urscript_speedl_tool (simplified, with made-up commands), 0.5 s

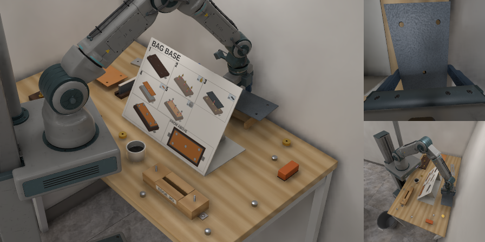R 196 1115 1559, 8 99 8, 65 -11 75, 109. Base. Camera 1202, 0 62 79, 100 0 0

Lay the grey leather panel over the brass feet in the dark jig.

speedl(in_tool([0.046, 0.002, -0.229, 0.00, 0.00, 0.03]), a=5)
rq_move(12)
set_base([0.000, 0.000, 0.000])
